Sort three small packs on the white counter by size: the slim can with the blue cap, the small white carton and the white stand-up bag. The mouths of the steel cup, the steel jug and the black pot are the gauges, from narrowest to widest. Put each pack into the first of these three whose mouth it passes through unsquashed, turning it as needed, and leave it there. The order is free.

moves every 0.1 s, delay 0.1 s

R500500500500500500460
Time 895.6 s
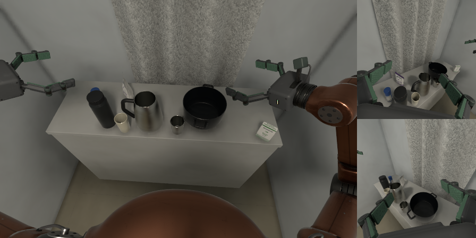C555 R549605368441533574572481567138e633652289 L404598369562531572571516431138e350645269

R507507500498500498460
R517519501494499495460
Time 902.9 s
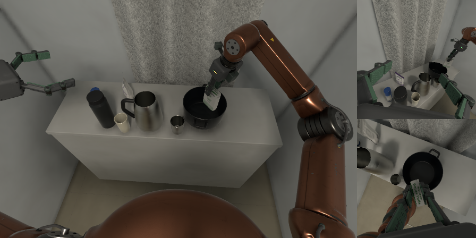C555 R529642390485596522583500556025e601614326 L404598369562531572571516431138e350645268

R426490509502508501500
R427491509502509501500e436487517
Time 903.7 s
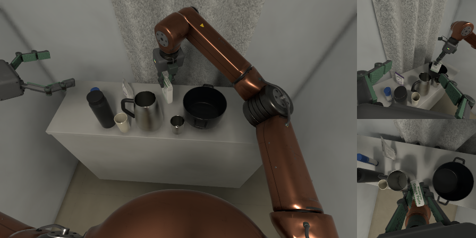C555 R481636395489596526592500539025e558604335 L404598369562531572571516431138e350645269

R445496506502506501500
R458498505502505501500
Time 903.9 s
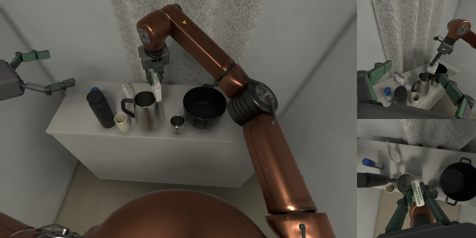C555 R470635397490596527594500535025e546600334 L404598369562531572571516431138e350645269

R471501504
R484502503501502501500
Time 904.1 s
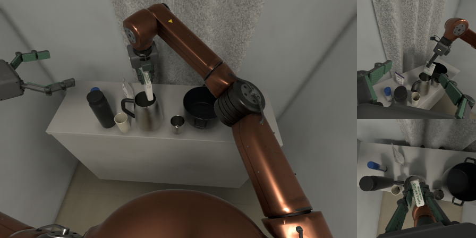C555 R462635397490596528595500532025e537597331 L404598369562531572571516431138e351645269

hold
hold
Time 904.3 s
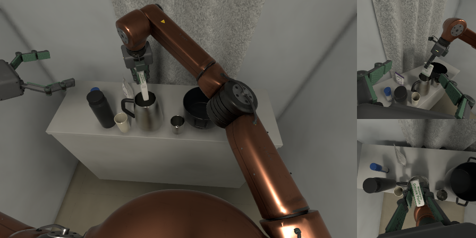C555 R458635398491595528595500531025e532597330 L404598369562531572571516431138e350645269

hold
L501499499
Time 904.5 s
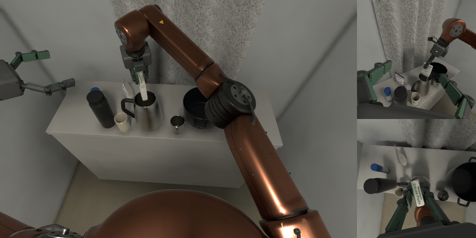C555 R457636398490595529595501531025e532597330 L404598369562531572571516431138e350645269

R501499499
R501505499500500499500
R501517498501500499500
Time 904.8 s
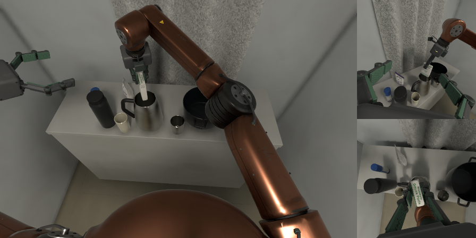C555 R457636398490595529595501531025e532597330 L404598369562531572571516431138e350645269

R501530499
R501540500500500499500
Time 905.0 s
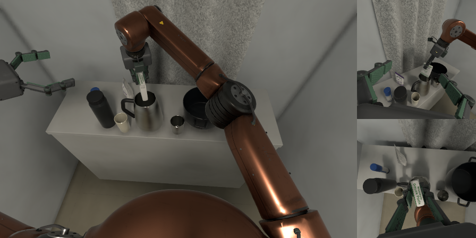C555 R458637398491595529595500531025e532597330 L404598369562531572571516431138e350645269

R501545501498500499500
R500547501497500499500
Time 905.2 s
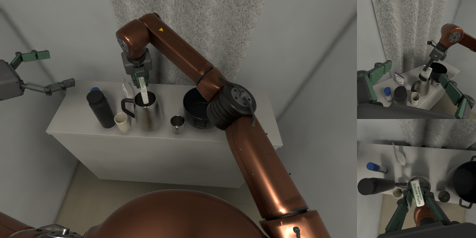C555 R458643398491595530595499530025e534601331 L404598369562531572571516431138e350645269

R499547501497500499500
R500547502497500499500
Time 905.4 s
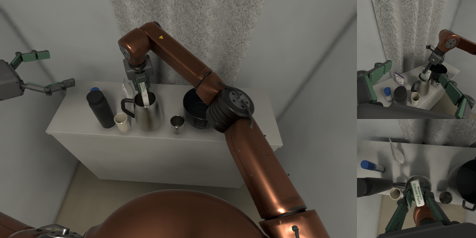C555 R458651398492596528595499531025e533605331 L404598369562531572571516431138e350645268

R500546502
R500547503498500500500
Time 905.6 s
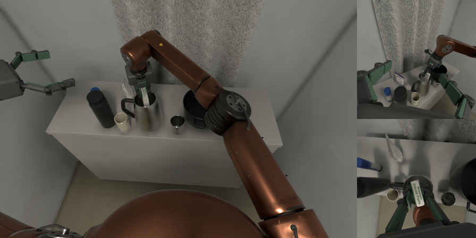C555 R457658399493596526595499531025e532609331 L404598369562531572571516431138e350645269

R500546504498500500500
R499547505
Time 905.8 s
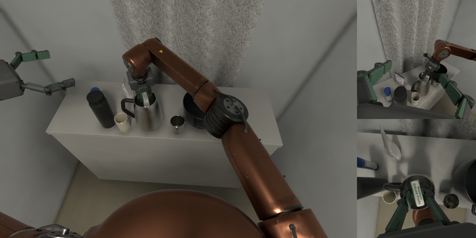C555 R457666399493597525595499531025e532613331 L404598369562531572571516431138e350645269

R499545505
R499542506
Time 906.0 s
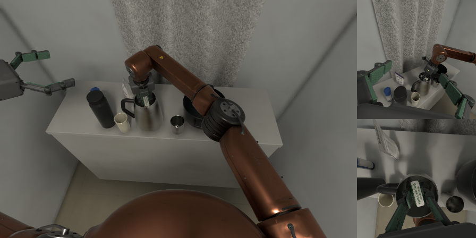C555 R457674400493597523595499531025e530616331 L404598369562531572571516431138e350645269

R499534505
R500525504
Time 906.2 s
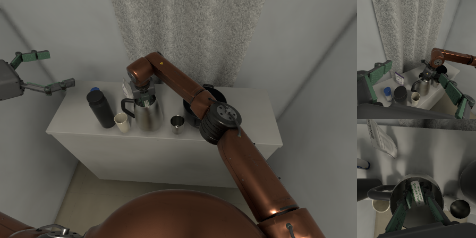C555 R457681401493597523595499531025e529620330 L404598369562531572571516431138e350645269

R499515502
R500508501
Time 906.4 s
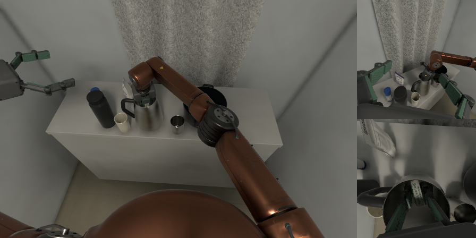C555 R457686402493597523595499531025e527622329 L404598369562531572571516431138e350645268

R500503500500500500512
hold
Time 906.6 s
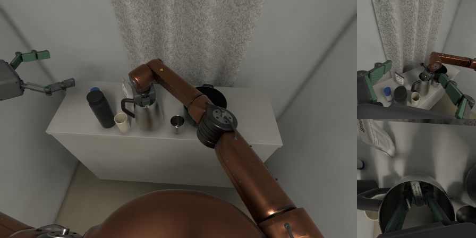C555 R457688402493597524595499531025e527623329 L404598369562531572571516431138e350645269

R501500500
hold
